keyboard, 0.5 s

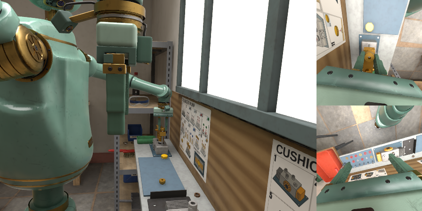R -56 65 309, 0 100 0, -10 0 99, 110. L 36 324 1192, 0 100 0, -100 0 1, 26. Base. Camera 480, 0 16 99, 100 -3 0

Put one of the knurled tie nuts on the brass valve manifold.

L> d2 s1 e55 x26
